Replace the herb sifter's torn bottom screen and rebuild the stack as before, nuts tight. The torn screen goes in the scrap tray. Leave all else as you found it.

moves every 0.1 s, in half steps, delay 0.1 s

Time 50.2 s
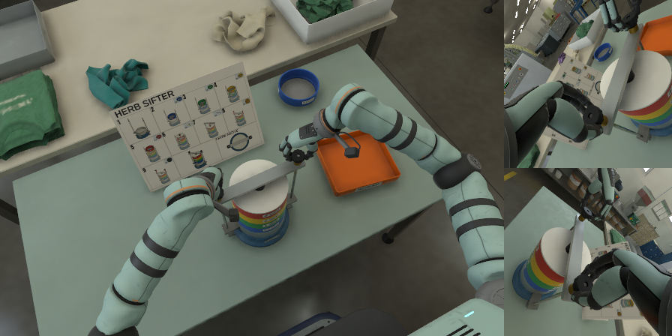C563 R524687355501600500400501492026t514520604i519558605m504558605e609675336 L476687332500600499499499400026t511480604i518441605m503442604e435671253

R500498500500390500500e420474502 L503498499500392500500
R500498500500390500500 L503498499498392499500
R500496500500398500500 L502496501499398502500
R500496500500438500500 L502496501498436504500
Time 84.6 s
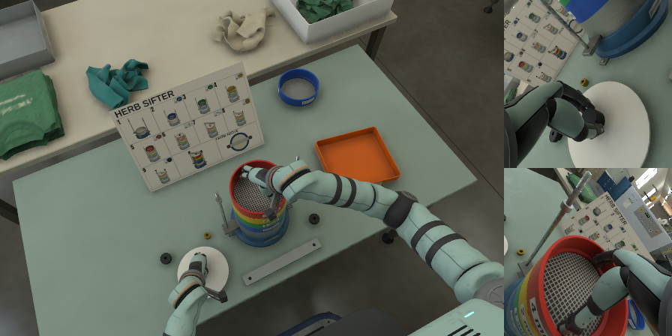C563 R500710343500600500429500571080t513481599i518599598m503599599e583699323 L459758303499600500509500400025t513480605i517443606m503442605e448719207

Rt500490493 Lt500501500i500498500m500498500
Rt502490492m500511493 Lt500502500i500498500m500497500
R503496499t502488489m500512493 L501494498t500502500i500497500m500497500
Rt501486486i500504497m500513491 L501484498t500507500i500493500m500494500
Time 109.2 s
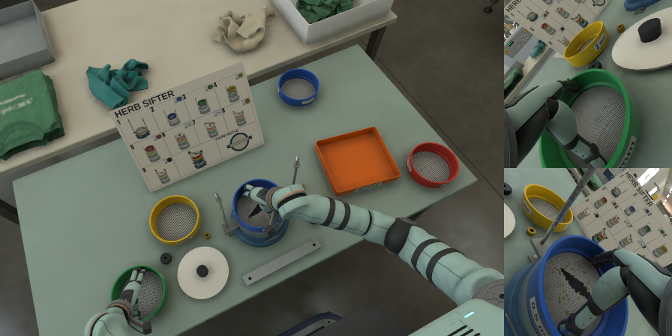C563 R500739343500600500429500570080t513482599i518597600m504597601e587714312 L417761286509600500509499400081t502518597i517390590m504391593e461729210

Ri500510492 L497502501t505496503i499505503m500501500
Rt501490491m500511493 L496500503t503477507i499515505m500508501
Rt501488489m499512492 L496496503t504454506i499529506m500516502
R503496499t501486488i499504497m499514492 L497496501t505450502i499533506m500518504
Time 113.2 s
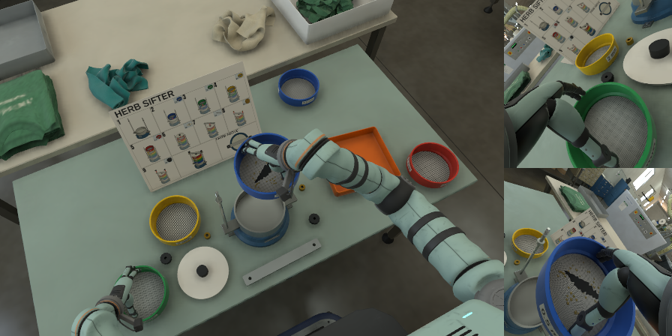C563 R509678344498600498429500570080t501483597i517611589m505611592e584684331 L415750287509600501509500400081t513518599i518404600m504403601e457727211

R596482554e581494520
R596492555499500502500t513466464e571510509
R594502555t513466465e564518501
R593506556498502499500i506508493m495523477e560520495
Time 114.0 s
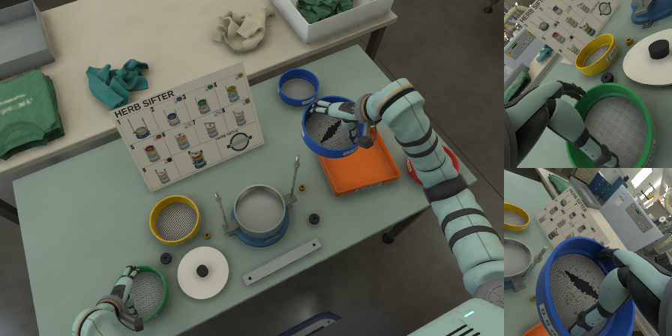C563 R547679368496600497429500570080t501483597i517611589m504610592e609690332 L415750287509600501509500400081t513518599i518404600m504403601e457727211

R577552547t513466465e523542475
R571564542498502499500m494523477e515546472
R563574536e510548469
R555582532500500500500t512466465e506550468
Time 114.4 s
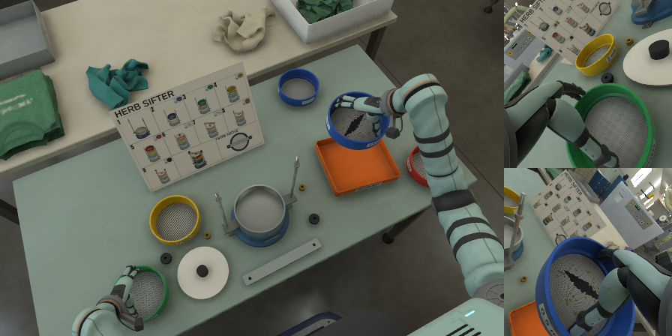C563 R567693380496600495429500570080t501483597i517610589m504610592e616702324 L415749287509600501509500400081t513518599i518404600m504403601e457726211

R546590528i507507493e503548466
R538596522500500500500t512466465e501546465
R532598517t512467465e499542464
R525600514t512467465m495523477e498538466
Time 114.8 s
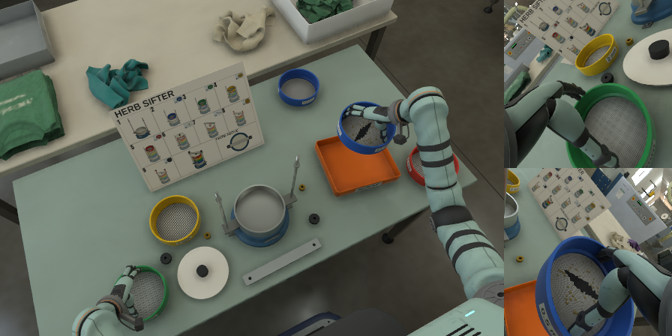C563 R575711386495600495429500570080t502483597i518610589m503610592e617710318 L415749288509600501509500400081t513518599i518404600m504403601e457726211

R518602508500500500500e495534467
R515604507t513467465i506508495e495532469
R509604504e494528471
R505602503500502500500m496523477e492524474
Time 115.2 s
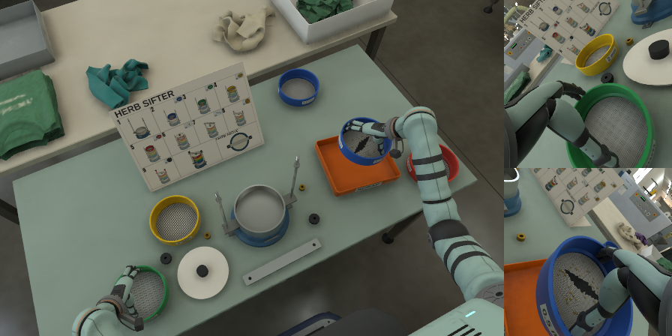C563 R580737389494600494429500570080t501483596i518610589m503610592e617719310 L415749287509600501509500400081t513518599i518404600m504403601e457726211

R503590499t513467465
R501574498500500500500
R499556497t513467465m497523477
R497540496502500501500i506508492
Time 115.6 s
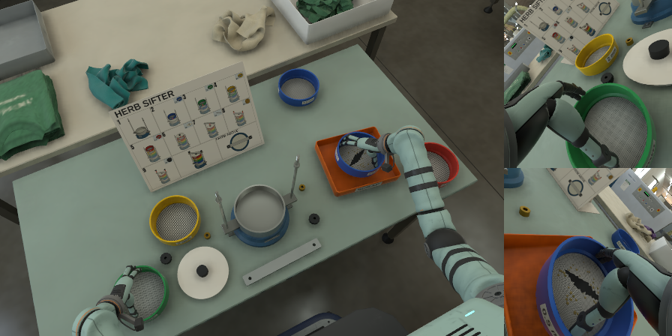C563 R581754389494600493429501570080t501483596i518610591m502610592e616721307 L415749288509600501509500400081t513518599i518404600m504403601e457726211

R499520497t513467465m498523477
hold
Rt513467465i505509492
Rt513467465m498523477
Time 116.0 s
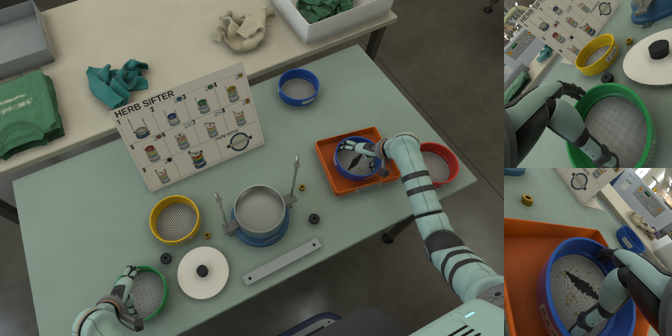C563 R581760389494600494429500570080t500482596i519609590m503609592e615722306 L415749287509600501509500400081t513518599i518404600m504403601e457726211

Rt512476484i501503499m499511492
R500500500t512491499i499494506m500497504
R501500503t512498503i499489509m501491508
R502500505i499494505m501498503
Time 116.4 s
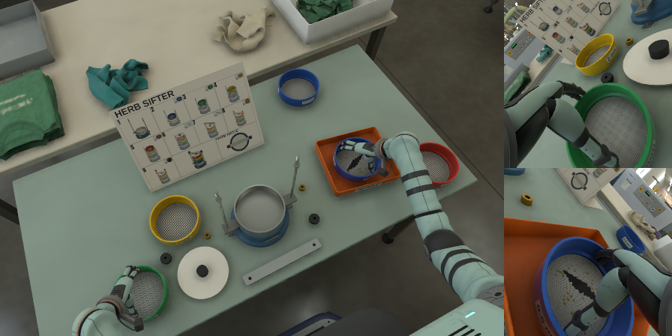C563 R581760389494600494429500570080t508480598i519607593m503605595e615722306 L415749287509600501509500400081t513518599i518404600m504403601e457726211

R501502507t503515505i499484507m500490504
R501496507t501501500i499495503m500495503
R500494504t500500499m500495503
R502496501t501495498
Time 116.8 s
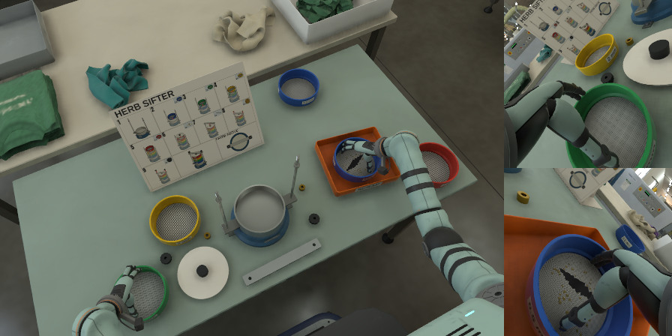C563 R581760391494600494429500570080t512486601i518595600m503597600e615721308 L415749288509600501509500400081t513518599i518404600m504403601e457726211

Rm500500501
hold
hold
R501478498 L501474498
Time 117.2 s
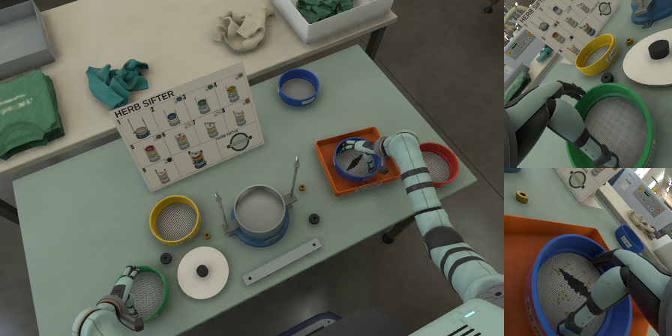C563 R581760391494600494429500570080t513482600i517596600m503597602e615721308 L415749287509600501509500400081t513518599i518404600m504403601e457726211

R501458498m500499500 L499448497
R501446498 L495422496
R497440501 L494404495e458468505
R483428508t499500500 L494396495e453460507
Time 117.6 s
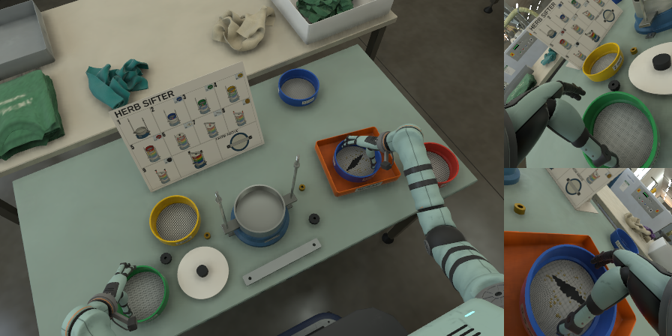C563 R581752391494600494429500570080t513482600i517596600m503597602e616720309 L415737287509600501509500400081t513518599i518404600m504403601e452723211

R468418516 L495396496e447452504
R460412523 L495396496e446444503
R455412525 L494396495e448440502
R455412525500504500500 L494396495e450434503
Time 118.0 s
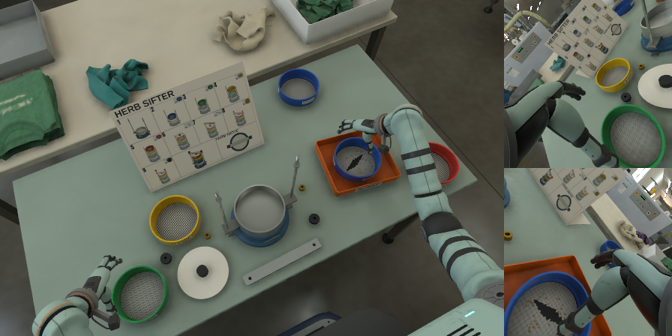C563 R574734396494600494429500570080t513482600i517596600m503596602e612714315 L413714286508600501509500400081t513518599i518404600m504403601e441713211

R456412524501508498500 L494400493e453432502
R456410524504512497500 L496418494e463442503
R456410524504514497500 L497440496e476458504
R458410524504516497500 L499468497e489478506
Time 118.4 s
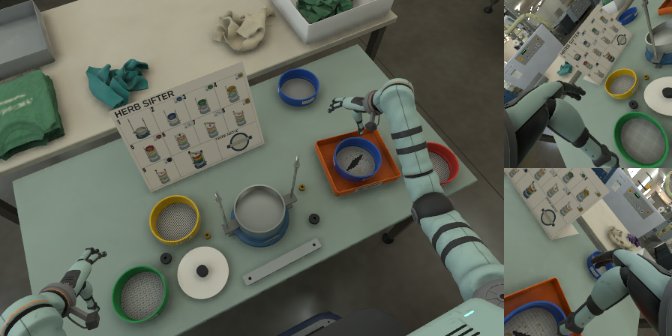C563 R562712402496600495435501576080t513482600i517596600m503596602e603700326 L412694285509600501509500400081t513518599i518404600m504403601e430697211

R459410523504516497500
R457410522504516497500
R457410522504516497500
R459410523504516497500
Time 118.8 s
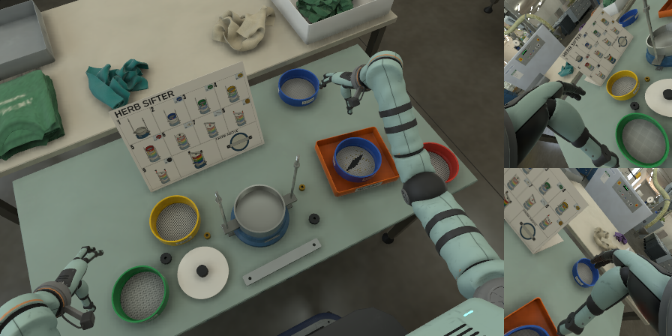C563 R552693408498600498445501584080t513482600i517596600m503596602e593685333 L412693285509600501509500400081t513518599i518404600m504403601e430696211

R459414523504516497500
R465432519504516497500
R474454512504516497500
R489476506
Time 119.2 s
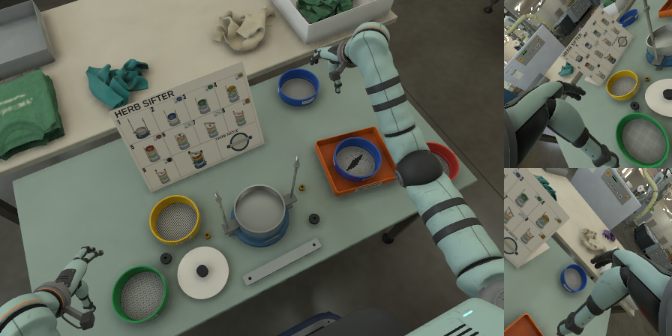C563 R545680413500600499455501589080t513482600i517596600m503596602e586671335 L411693285509600501509500400081t513518599i518404600m504403601e430696211

hold
R503498499502500501500
hold
hold
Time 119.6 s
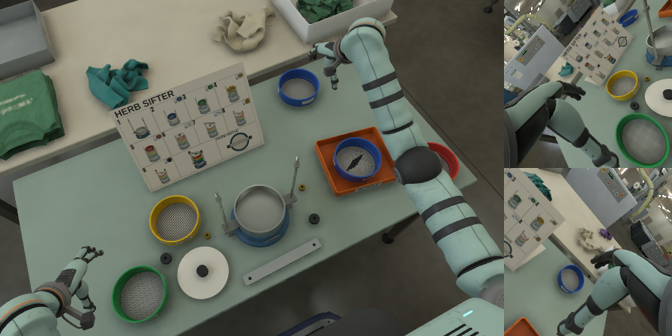C563 R543678413500600500457500590080t513482600i517596600m503596602e584667335 L412693285509600501509500400081t513518599i518404600m504403601e430696211

Re508494502
Re517488506
R504496497e523484506
Re523482506
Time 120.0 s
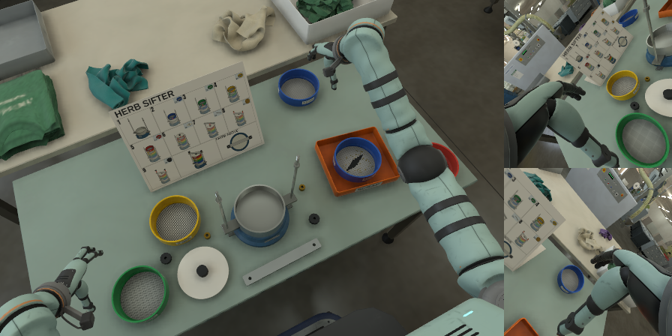C563 R543678413501600500457500590080t513482600i517596600m503596602e588665336 L411693285509600501509500400081t513518599i518404600m504403601e430696211

hold
hold
hold
B501499500
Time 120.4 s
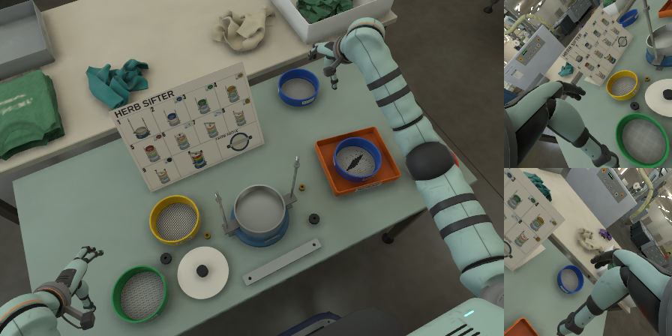C563 R543678413500600500457500590080t513482600i517596600m503596602e590664336 L412693285509600501509500400081t513518599i518404600m504403601e430696211

R504498497 B509495500
B521487501
B532480502
B541475502
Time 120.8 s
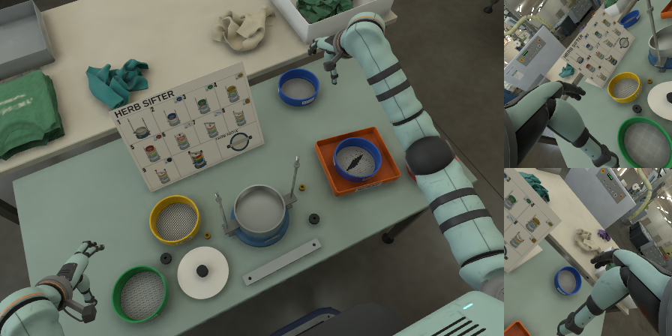C563 R544677419500600501457499590080t513482600i517596600m503596602e590664341 L412693291509600502509501400081t513518599i518404600m504403601e431696216

B545473501
B543474501
B535478501
L501492483 B524485501
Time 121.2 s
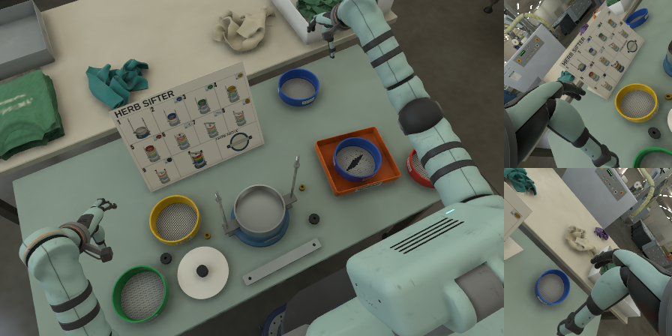C563 R545679444500600499456501590080t513482600i517596600m503596602e592664363 L414693315509600500510499400081t513518599i518404600m504403601e433696237

B511494501
hold
hold
hold
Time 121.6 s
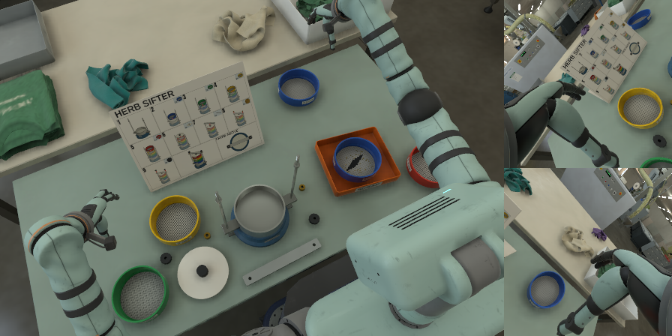C563 R546677447500600500456500590080t513482600i517596600m503596602e593665371 L415692318509600501510500400081t513518599i518404600m504403601e434696243

hold
hold
hold
hold
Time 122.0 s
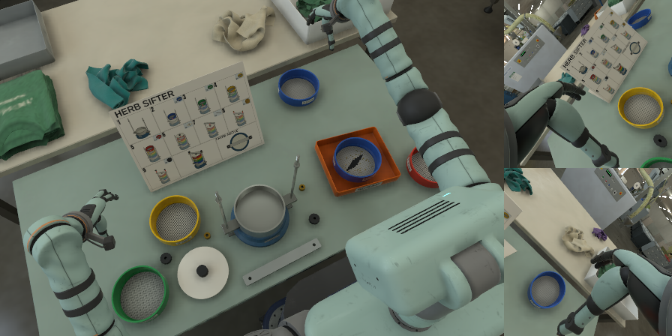C563 R545678448500600500456500590080t513482600i517596600m503596602e592664370 L415693319509600501510500400081t513518599i518404600m504403601e434696244

hold
hold
hold
R503506499 L502504501e494494490
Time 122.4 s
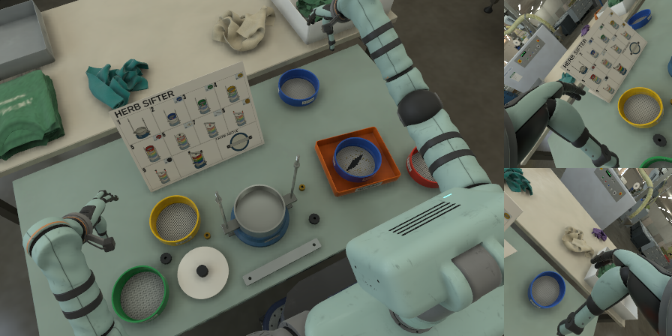C563 R545678447500600500456500590080t513482600i517596600m503596602e593664370 L415693318509600501510500400081t513518599i518404600m504403601e434696244

R503518499e494520504 L502514501e484486473
R503528499e492538507 L503526499e481488466
R501536498500500500500e493550510 L503534499500500500500e481498469
R503548499498500499500e497560512 L502544501e484506473
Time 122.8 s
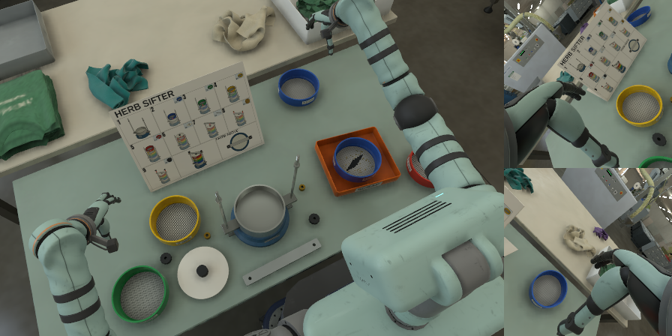C563 R545685447500600500456500590080t513482600i517596600m503596602e592673372 L415699318509600500510499400081t513518599i518404600m504403601e430694236

R502548501e497562512 L500546500e487510476
R503544499e496562514 L501542498e488516483
R504540497e498560514 L504538497500500500500e490518489
R504538497e498558514 L504536497e490520493
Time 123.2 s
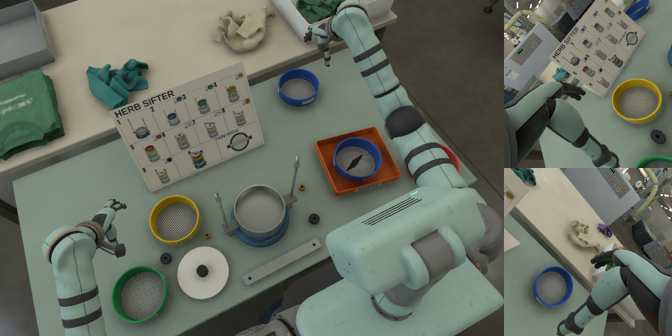C563 R545695448501600499456501590080t513482600i517596600m503596602e592684374 L414709319509600500510499400081t513518599i518404600m504403601e428697232

R503538499e496556514 L503538499e492522494
R503536499e495554515 L503536499e493522497
R504536497e495556515 L503536499e493522497
R504538497e495556515 L503538499e493524497
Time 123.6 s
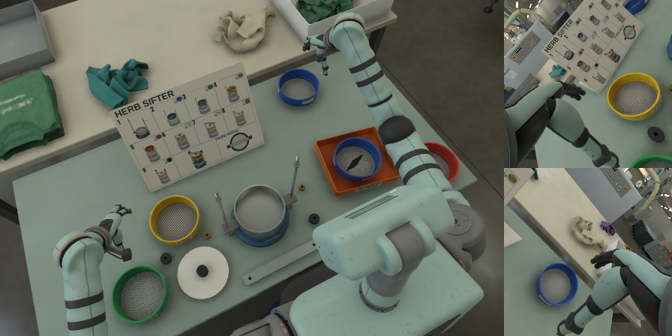C563 R545704448501600499456501590080t513482600i517596600m503596602e592698377 L414718319509600500510499401081t513518599i518404600m504403601e427701230

R503536499e495554515 L504534497e494524499
R503534499e494552517 L502532496498500499500e494526499
R504536497e494554517 L503534499e495530502
R504536497e494554517 L503534499e495530502
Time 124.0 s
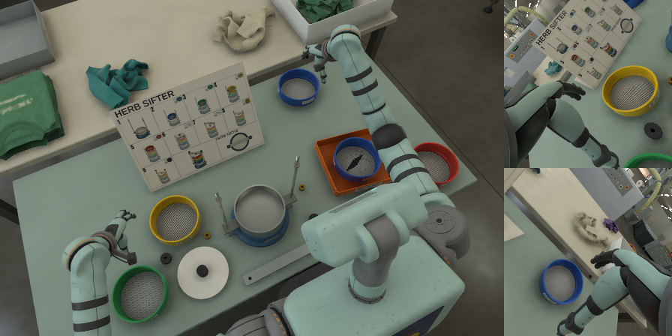C563 R545713448501600499456501590080t513482600i517596600m503596602e591711380 L414727319509600500510499401081t513518599i518404600m504403601e426707228

R504532497e494552517 L504532497e496532500
R502530496e493550519 L504532497e496534503
R504530497e495550520 L503530499e496536503
R504530497e497552521 L503530499502500501500e496536503
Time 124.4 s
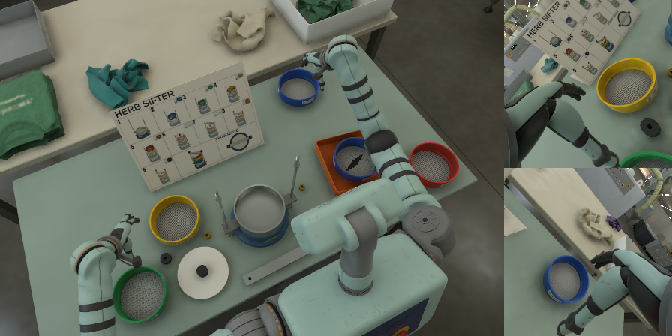C563 R545722448501600499456501590080t513482600i517596600m503596602e591726385 L414736319509600500510499401081t513518599i518404600m504403601e425717228

R504524495e496548522 L504526497e496538503
R504512495e499536521 L504516495e495532506
R504500495502500501500e504514515 Le496512503
R503492493e506500505 L504494495502500501500
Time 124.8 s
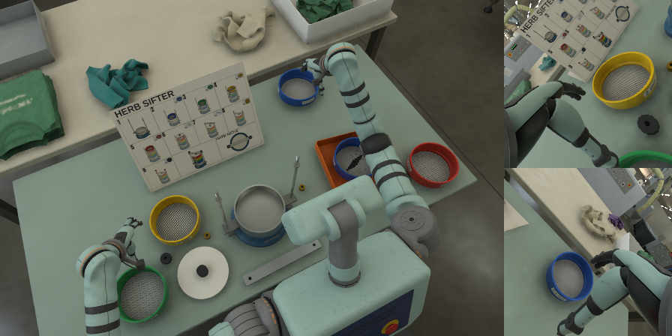C563 R545726448501600500456501590080t513482600i517596600m503596602e590734389 L414741318509600500510499401081t513518599i518404600m504403601e425724228

R505492494
hold
hold
hold
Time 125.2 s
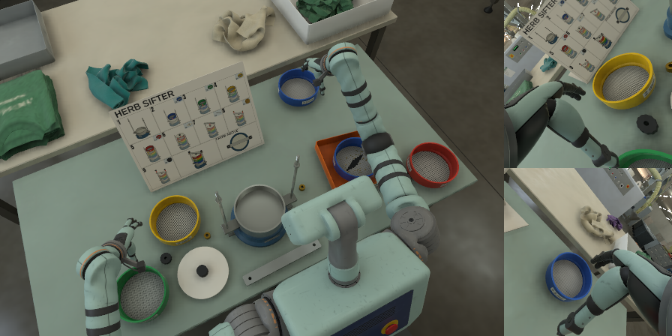C563 R546725447500600500456500590080t513482600i517596600m503596602e592733390 L415740318509600501510500401081t513518599i518404600m504403601e425724228

R496516514
R491530529
R486546544 L503498499
R481560558
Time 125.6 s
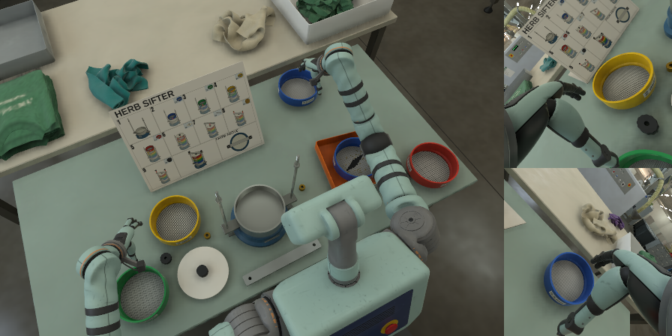C563 R544730452500600500456500590080t513482600i517596600m503596602e591734389 L415740318509600501510500401081t513518599i518404600m504403601e425724228

R479568563500502500500
R481568559
R488556543
R494542526
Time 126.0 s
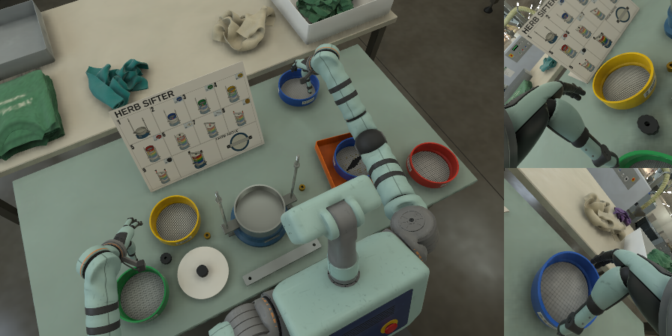C563 R539746466501600498457502590080t513482600i517596600m503596602e585731389 L415740318509600501510500401081t513518599i518404600m504403601e425724228

R498522513
R501506503
hold
hold
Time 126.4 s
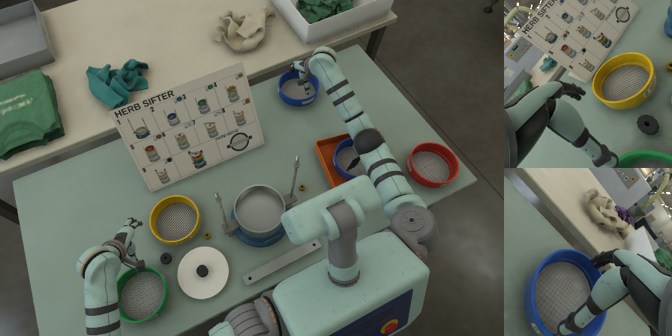C563 R538749468501600499457501590080t513482600i517596600m503596602e585731389 L415740318509600501510500401081t513518599i518404600m504403601e425724228

hold
hold
R502500496
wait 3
R505510504
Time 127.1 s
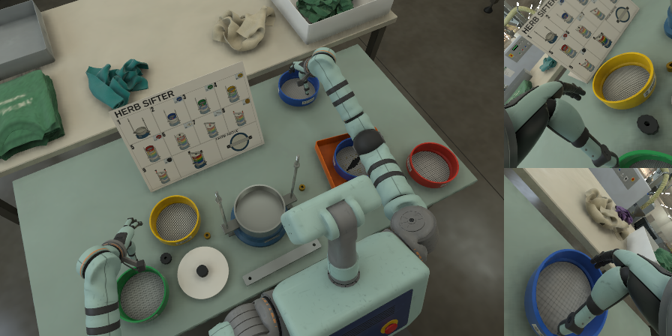C563 R538749468500600499457501590080t513482600i517596600m503596602e585732389 L415740318509600501510500401081t513518599i518404600m504403601e425724228

R506526510
R504534506
R504538502
R504536497
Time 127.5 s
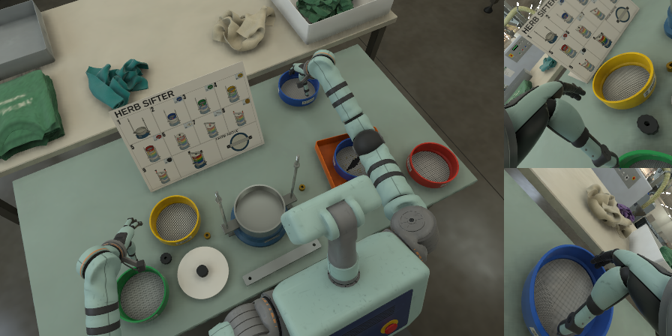C563 R538754470500600499457501590080t513482600i517596600m503596602e585733389 L415740318509600501510500401081t513518599i518404600m504403601e425724228

R504530497
R504516497
hold
hold
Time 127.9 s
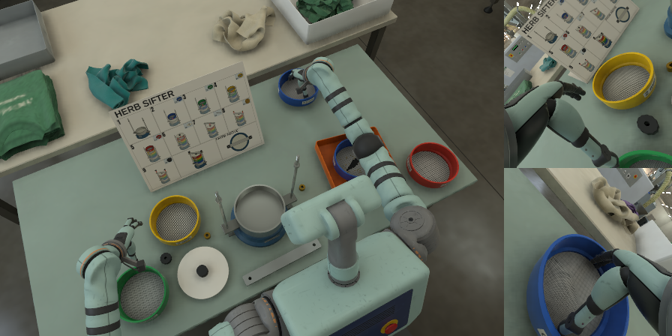C563 R538761470501600499457501590080t513482600i517596600m503596602e585736388 L415740318509600501510500401081t513518599i518404600m504403601e425724228

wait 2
Rt500496497i500505496m500506496
R502498496500502500500t498491494i500511492m500511492
Rt498488490i500513490m500513490
Rt501490492m500510492
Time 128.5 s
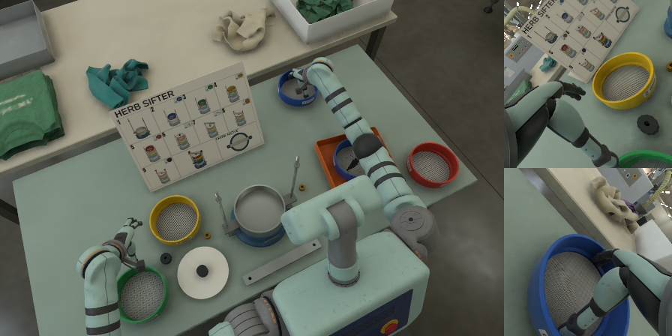C563 R538761470501600499458501591080t512478597i517603596m503602597e585736388 L415740318509600501510500401081t513518599i518404600m504403601e425724228

Rt502490491m500510492
Rt503488489i500504497m500512492
Rt503486488m500513492
R504492497t502485486i501504497m499515491
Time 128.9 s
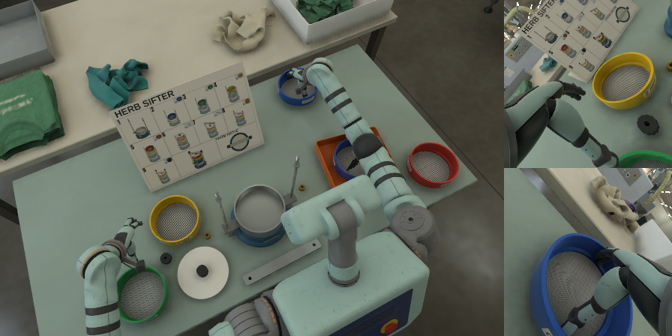C563 R538761470501600499458501591080t512478595i517607592m504603595e585736388 L415740318509600501510500401081t513518599i518404600m504403601e425724228

R504474497t502483485i501505496m499516490
R504454497t502482484m499517489
R502442496501498503500t502480482i501506496m499518488
R502444496t502479480m498519487
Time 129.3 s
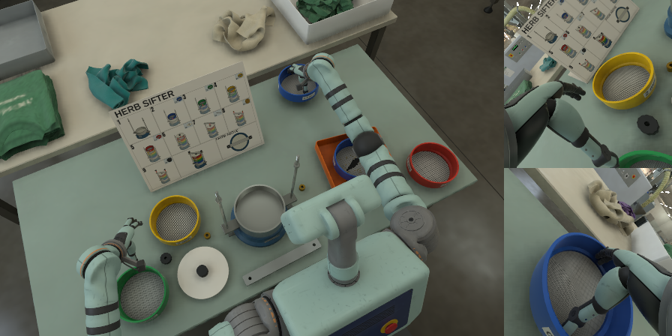C563 R538755470500600499458501591080t512478595i518608591m504603594e585734389 L415740318509600501510500401081t513518599i518404600m504403601e425724228

R504464497500500500500t503478478i501506495m498520486
Rt503476477i501507495m498521485
R502496496t504475475i501507494m498522484
Rt505474473i501508494m497523483
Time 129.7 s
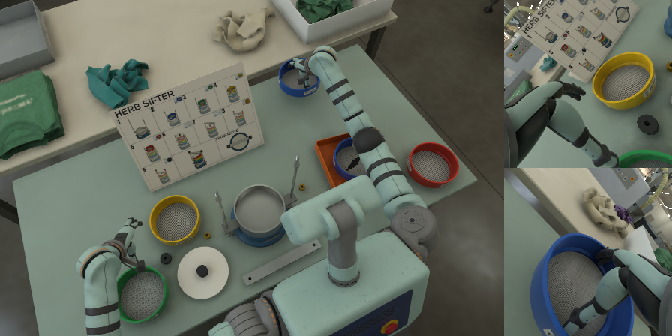C563 R538749470500600500457500590080t511479595i518608591m504604594e584730389 L415740318509600501510500401081t513518599i518404600m504403601e425724228

Rt505473471m497524482
Rt506472469i501508494m497524481
R504494495t506471467i501509493m497525479
R515484487t508470467
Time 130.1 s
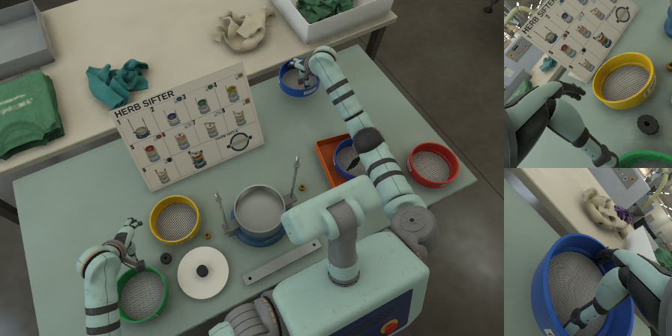C563 R538749470500600500457500590080t508479595i517608591m504605594e584730389 L415740318509600501510500401081t513518599i518404600m504403601e425724228

R526472477t508470466m497526477
R540458463t508470466i502510492m497526477
R553446454m497527476
R557440450t508470466m497527475
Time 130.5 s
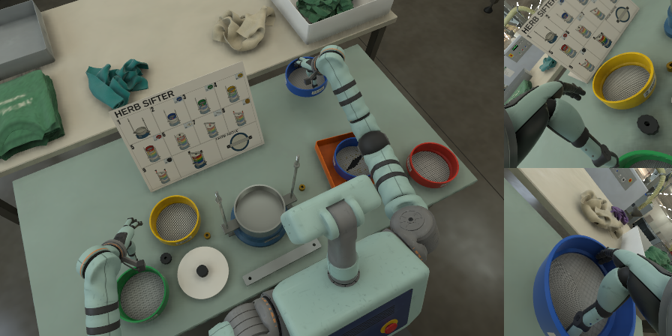C563 R546741463500600500457499590080t503479595i516608591m503607594e592735389 L415740318509600501510500401081t513518599i518404600m504403601e425724228

R555438449i504511491m498527474
R548438445
R537436445t511469467e523488502
R507442444t511469466i506510492e509482504
